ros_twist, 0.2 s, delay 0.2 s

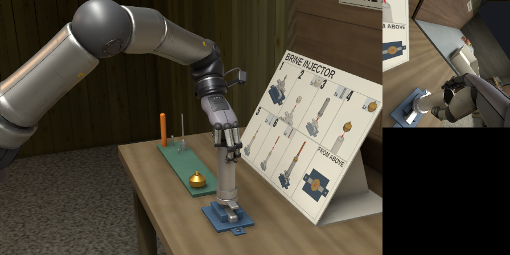R 474 -314 145, 0 1 -100, -34 -94 -1, 37, tips 13 13 104, 20 64 105, 6 63 105, -8 36 47. Base. Camera -136 -1048 541, 55 77 -34, 80 -59 -4

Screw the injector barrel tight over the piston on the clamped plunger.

twist: {linear: {x: -0.001, y: 0.001, z: 0.001}, angular: {x: 0.02, y: -0.04, z: 2.23}}
gripper: {position: 0.042}
thumb: {thumb_x: 0.000, thumb_y: 0.000, thumb_z: 0.000}
index: {index_x: 0.000, index_y: 0.000, index_z: 0.000}
middle: {middle_x: 0.000, middle_y: 0.000, middle_z: 0.000}
ring: {ring_x: 0.000, ring_y: -0.001, ring_z: 0.007}
cmd_vel: {linear: {x: 0.000, y: 0.000}, angular: {z: 0.00}}
